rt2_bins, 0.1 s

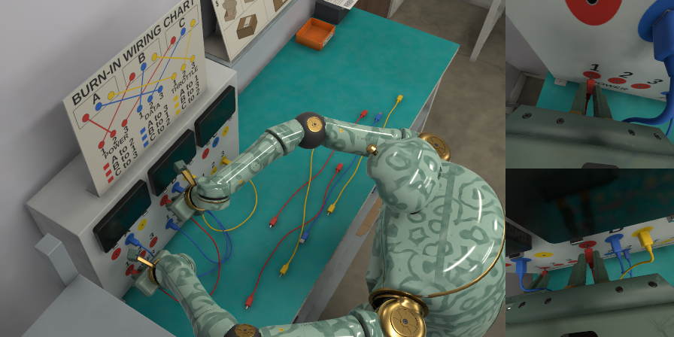R 710 42 201, 65 -17 -74, -25 -97 0, 14. L 749 206 85, 65 -15 -74, -23 -97 -1, 14. Base. Camera 259 741 1369, 20 -59 -78, -95 -32 0

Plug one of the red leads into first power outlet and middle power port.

0 128 128 128 128 128 128 255 130 127 128 128 128 128 255 128 128 128
